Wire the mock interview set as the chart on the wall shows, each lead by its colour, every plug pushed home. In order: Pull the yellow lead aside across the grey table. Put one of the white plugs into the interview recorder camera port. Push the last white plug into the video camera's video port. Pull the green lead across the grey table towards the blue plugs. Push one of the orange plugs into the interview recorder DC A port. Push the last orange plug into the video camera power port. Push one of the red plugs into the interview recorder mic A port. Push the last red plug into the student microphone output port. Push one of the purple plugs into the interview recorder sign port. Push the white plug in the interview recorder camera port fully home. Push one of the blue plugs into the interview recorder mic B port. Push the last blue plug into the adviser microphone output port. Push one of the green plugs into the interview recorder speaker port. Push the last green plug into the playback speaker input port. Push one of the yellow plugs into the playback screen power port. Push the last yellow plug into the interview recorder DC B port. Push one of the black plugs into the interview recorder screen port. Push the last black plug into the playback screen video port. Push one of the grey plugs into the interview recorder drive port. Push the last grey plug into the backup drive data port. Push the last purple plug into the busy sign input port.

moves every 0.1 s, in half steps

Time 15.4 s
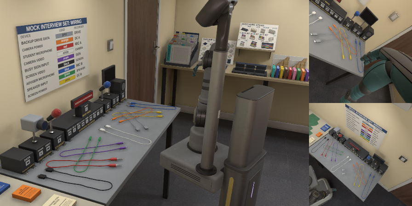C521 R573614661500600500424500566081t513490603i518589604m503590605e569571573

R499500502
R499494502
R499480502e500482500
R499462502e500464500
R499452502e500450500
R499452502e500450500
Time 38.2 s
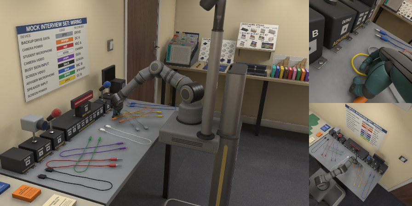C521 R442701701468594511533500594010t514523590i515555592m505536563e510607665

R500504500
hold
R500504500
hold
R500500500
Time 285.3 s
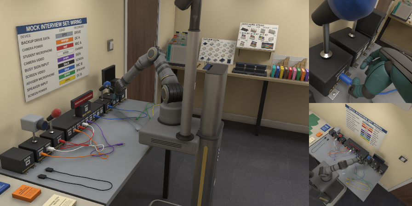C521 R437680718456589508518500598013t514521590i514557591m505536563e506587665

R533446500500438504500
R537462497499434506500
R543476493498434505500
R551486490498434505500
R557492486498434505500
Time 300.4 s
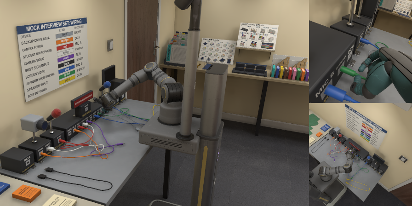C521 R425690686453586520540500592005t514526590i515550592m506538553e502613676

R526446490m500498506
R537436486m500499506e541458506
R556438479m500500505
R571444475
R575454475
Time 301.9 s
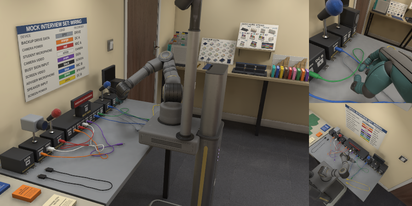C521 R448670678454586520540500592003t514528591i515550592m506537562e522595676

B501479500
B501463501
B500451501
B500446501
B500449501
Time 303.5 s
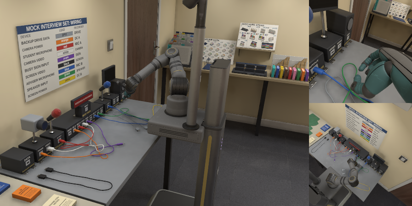C521 R457671707453586519537500593006t514526591i515553592m506537562e533595704

R481502509500466500500i499505500
R478502510500456500500
R477502512501446503500i500501500e553496500
R477502512501440503500m500500501e559500500
R482502510499436502500e565500497
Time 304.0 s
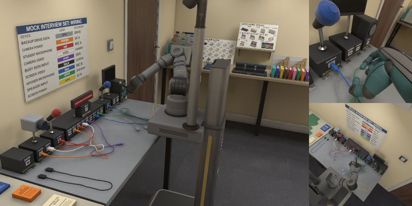C521 R452671708449586500500500600012t514522591i514557591m506537562e541594704

R486502507499434502500e564498494
R493502506499434502500e560496490
R498500504499434502500e552492486
R501500503499434502500
R504500500499434502500
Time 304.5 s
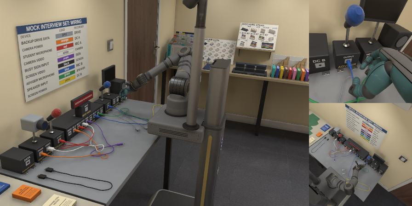C521 R451672708454586477455500590012t514522591i514557591m506537563e553592702

R507502499499434502500
R510500498499434502500
R512500499499434502500
R514498498499434502500
R518498495497434501500
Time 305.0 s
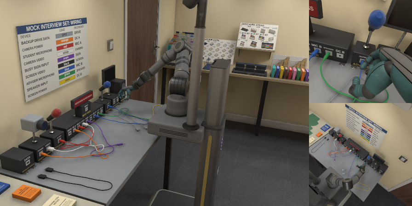C521 R454672707470585457417499556012t514522591i514557591m506537563e546582695

R520498494498434499500
R524498491498434499500
R525500489498434499500
R525502489498434499500
R526504490498434499500
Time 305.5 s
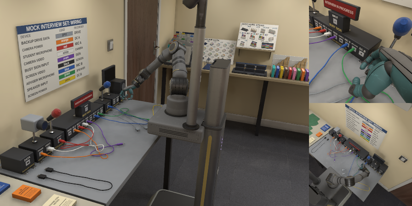C521 R461672704499585447400499502012t514522591i514557591m506537563e538584697

R529504489498434499500
R529504489498436499500
R530506487498436499500
R533508486499436497500
R538510484501434498500
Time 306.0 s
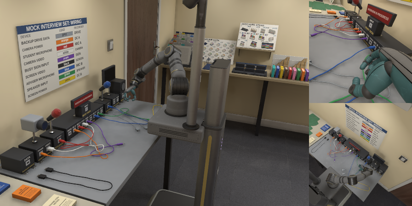C521 R469673702525584453412500453012t514522591i514557591m506537563e532590702

R543512482500434500500
R548518480498436499500
R556522479498438499500
R559528476499442497500
R559532476501448498500
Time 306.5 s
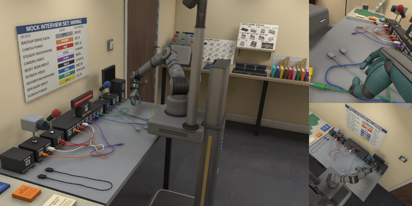C521 R480678698543584468441499419012t514522591i514557591m506537563e527594703

R554536478501460498500
R546538481500472500500
R533540486500484500500
R521538492
R509526495
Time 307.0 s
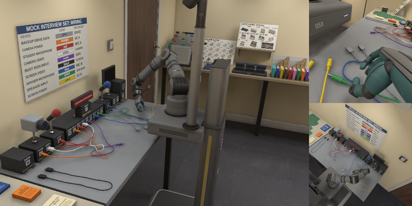C521 R490687694549584478459500409012t514522591i514557591m506537563e526596704

R503510499
hold
hold
hold
R519504502
R540508503
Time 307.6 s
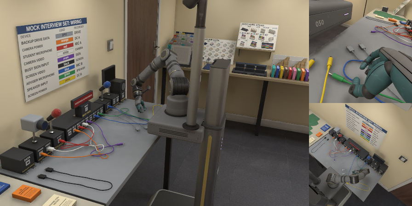C521 R490688694549584478459500409012t514522591i514557591m506537563e527597704

R555512505
R557518504
R546530501
R530542496501500498500
R510546487501502498500
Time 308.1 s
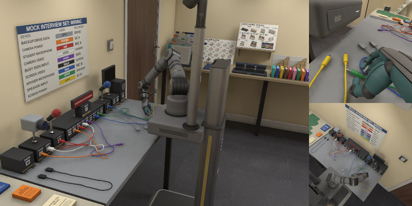C521 R502694695549584478459500409012t514522591i514557591m506537563e532597705

R495542478
R490534478
R492528483
R496520494
hold
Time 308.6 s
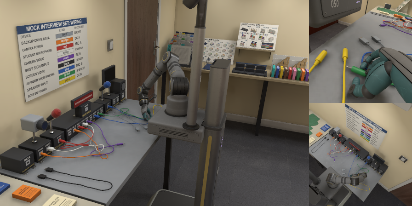C521 R501701691550584477459500409012t514522591i515556591m506536562e529601707

hold
R500502500
Rm499500501
Rt500503500i500498501
Rt500505500i500496501m500500501
Ri500495500
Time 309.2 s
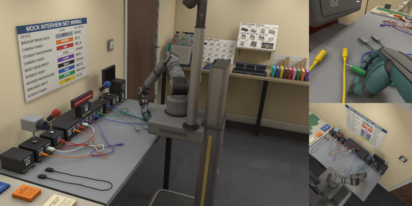C521 R501701691549584478459500409008t515525591i515555592m505536562e529601707

Ri500495500
Rt500502500i501495500
Ri500500499
Rt500502500i500501500
Rt500502500
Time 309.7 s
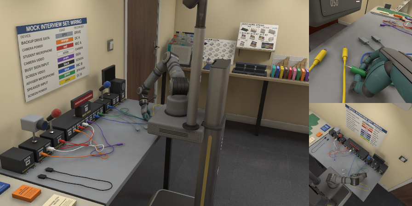C521 R501701691550584478459500409004t515528591i515553591m505536562e529601707

Rt500503500
Rt500503500
Rt500503500
Rt500499500i500499500
Rt500505497i501493497m500500499
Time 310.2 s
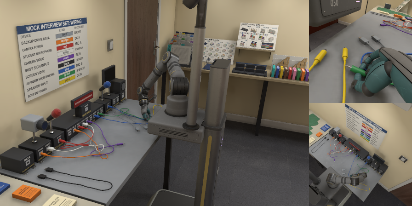C521 R501701691549584478459500409002t515530591i515553592m505536562e529601707

Rt501512492i502487493m500500497
Rt502517489i503483490
R499500502m500500497
Rt502515491m500500497
hold
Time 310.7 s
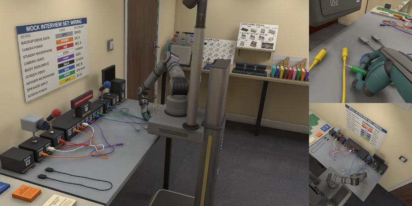C521 R501701691550584478459500409000t515532589i516550590m506537558e529601707

R500498500t502511494i502488494m500500497
Rt501507497i500492497
R499494502t501506497i501493497m500500498
R498480505500502500500m500500498
R495464511500506500500m500501498
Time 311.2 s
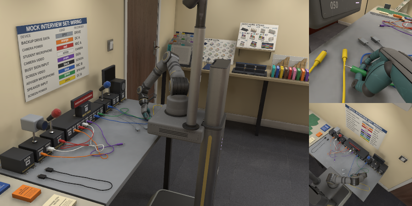C521 R501700691550584477458500409000t515531590i515550591m506537554e530601706

R491452520500522500500
R487450529500538500500
R485450539500552500500
R482454545500560500500t501508496i501492496
R481462546500564500500
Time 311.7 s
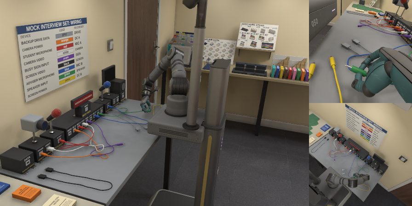C521 R497688699539584462430501429000t515531590i515550591m506538553e537594704

R480468548500566500500t501510495i501490495
R481476551500566500500t501509496i502491496
R481480551499566502500t501507497i501493497
R480484550499566502500t501509496i502491496
R479486552502566501500t501508496
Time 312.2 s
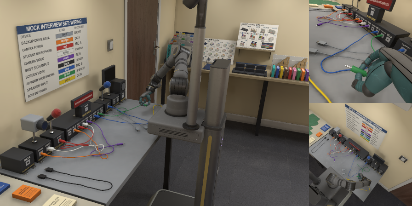C521 R493683708518584449405500468000t515532590i515550591m506538553e545590702

R478490554502566501500t501509496i502491495
R478492554502564501500t502511495i502489494
R477494556500564500500t502512493i502487492
R476494557500566500500t502514492i501486491
R476496559502566501500t503515491i501485490e526494490
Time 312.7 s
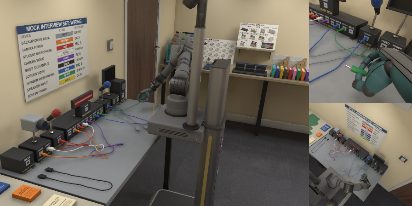C521 R487682721490584447402501519000t514532589i516550591m506538553e551588699

R475498561502566501500t503516490i503484490e524496491
R474498563503566499500i502484490e518498495
R471500564503566499500
R471500564503566499500
R470502561502566501500
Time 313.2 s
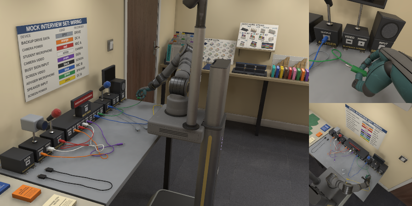C521 R480681737464585461428501569000t514532589i515550591m506538553e554588698

R472502562502566501500
R472506558500564500500
R473508556501564498500
R473508556501566498500
R474508558503566499500
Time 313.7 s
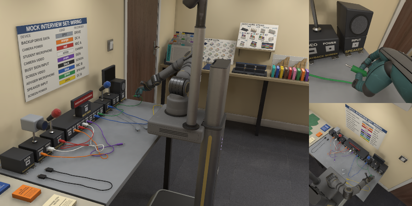C521 R474683750451585481465501594000t514532589i515550591m506538553e562598702

R474508558503566499500
R473514556503566499500
R472518553503564499500e453562531
R471524550503560499500e439554529
R468526547503552499500e431552526
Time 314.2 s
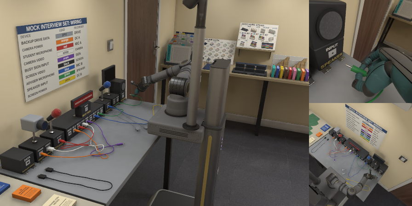C521 R468687764449586509519501598000t514532589i515550591m506538553e557614709

R461528544503538499500
R458526540503526499500
R457524531
R461516522
R473510512
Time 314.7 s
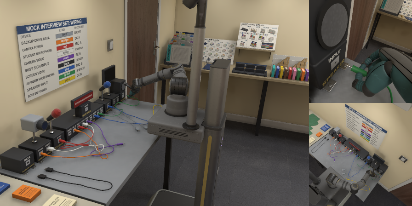C521 R460692772452586517534500594000t514532589i515550591m506538553e543622712

R487504505t503514492i503486491
Rt502510495i502489494m500501499
Rt501506498i501493497
hold
Rt501507497
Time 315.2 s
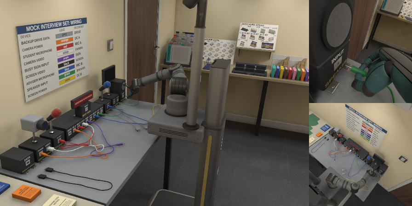C521 R459693772452586517534500594000t515531590i515550592m506538552e541622712

Rm500499501
R498500499500502500500
R493500501498506495500
R488502503496510489500
R482502505496512485500
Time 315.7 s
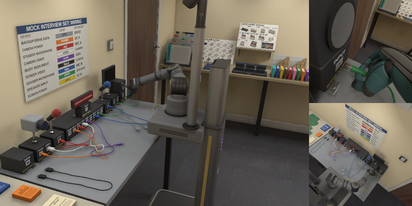C521 R458693773455587518537500593000t515531590i515550592m506538553e538622712

R481504503494512484500
R484502502496508489500
R488500503
R492498503
R492498503
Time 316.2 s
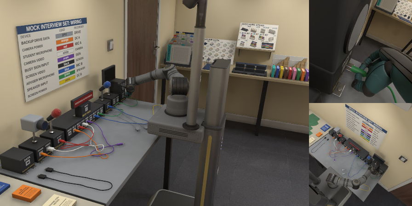C521 R455694774462591518542500591000t515531590i515550592m506538553e531623712

hold
hold
R497500501
Rt501509495i502490494
Rt501511494i502489493
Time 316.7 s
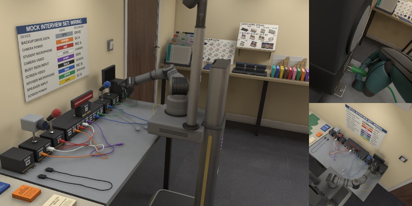C521 R454694774462591518542500591000t514532590i515550591m506538553e530623712

Rt502513493i503487492
R493498501t503514492i503485491
R489498504t503513493i503487492
Rt503514492i503485491
R490498502t503516491i503484490
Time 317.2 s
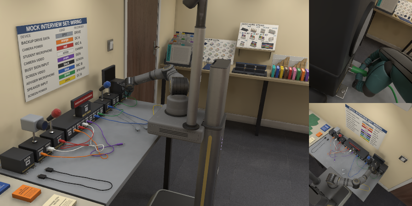C521 R453693774462591518542500591000t514532589i515550591m506537553e529624711

R493500501
R491500500
R487500501
R484500502
R482500501
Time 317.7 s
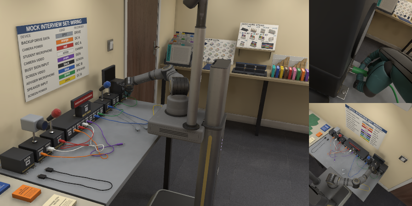C521 R453693774462591518542500591000t512533589i516550591m506537553e528624711

R482500501
R480500500
R478500501
R478500501
R478500501
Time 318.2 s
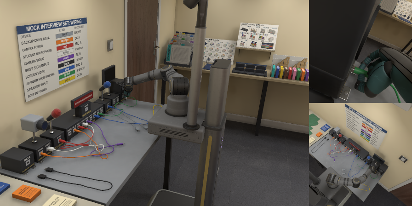C521 R452693775462591518543500590000t510533588i516550591m506537553e527624711

R478500501
hold
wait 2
R488502497
R494502495
R499502493
